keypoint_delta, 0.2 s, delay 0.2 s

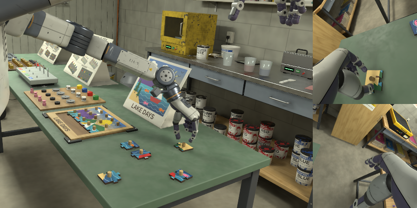R 205 9 629, 0 100 0, 97 0 26, 96, tips 15 -12 123, 21 106 124, 4 106 125, -13 107 122, -28 104 102. L 131 437 993, 0 100 0, -91 0 42, 17, tips 15 -24 125, 15 -69 125, 7 -43 74, -10 -40 66, -21 -39 59. Camera 478, 2 31 95, 100 -7 0

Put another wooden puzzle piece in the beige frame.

R500500500 L500514500509499496493499503t501494500i500504501m500500500r500499500l500500500
